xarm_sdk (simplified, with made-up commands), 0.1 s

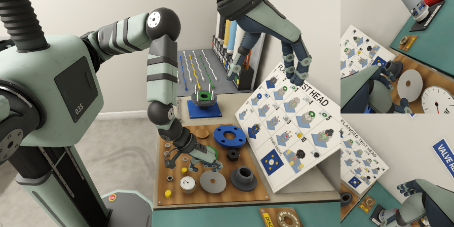R 538 -97 427, 0 0 -100, 100 0 0, 81, tips 13 -10 103, 18 89 104, 3 90 105, -11 90 102. L 466 -19 52, 5 0 -100, -100 0 -5, 28, tips 13 -11 91, 13 -67 92, 6 -36 62, -8 -34 55. Base. Camera 425 -406 573, -12 80 -59, 99 11 -6
right.set_servo_cartesian([538.5, -96.6, 427.5, -179.9, 0.0, 90.0])
right.set_gripper_position(850)
right.move_thumb(12.5, -10.3, 103.3)
right.move_index(17.8, 89.0, 104.3)
right.move_middle(3.3, 89.6, 105.3)
right.move_ring(-10.6, 89.9, 102.2)
left.set_servo_cartesian([465.5, -19.4, 52.4, -177.1, -0.1, -90.1])
left.set_gripper_position(293)
left.move_thumb(13.1, -11.4, 90.6)
left.move_index(13.0, -67.0, 91.7)
left.move_middle(5.5, -36.5, 61.9)
left.move_ring(-8.2, -33.6, 55.3)
base.move(0.0, 0.0, 0.0)

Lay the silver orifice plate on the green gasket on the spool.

right.set_servo_cartesian([538.6, -96.9, 427.4, -179.9, 0.0, 90.0])
left.set_servo_cartesian([465.4, -20.1, 49.7, -177.1, -0.1, -90.1])
left.set_gripper_position(296)
left.move_thumb(13.0, -11.2, 90.6)
left.move_index(12.9, -67.1, 91.7)
left.move_middle(5.5, -36.5, 62.0)
left.move_ring(-8.2, -33.6, 55.4)
